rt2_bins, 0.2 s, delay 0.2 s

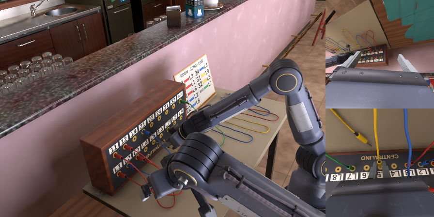R 593 -39 85, 73 6 -69, -8 100 0, 12. L 312 331 326, 53 -28 -80, 47 88 0, 110. Base. Camera 3 719 832, 53 -68 -51, -81 -57 -8

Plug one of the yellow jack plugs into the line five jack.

0 132 129 128 128 129 125 255 128 128 128 128 128 128 0 128 128 128
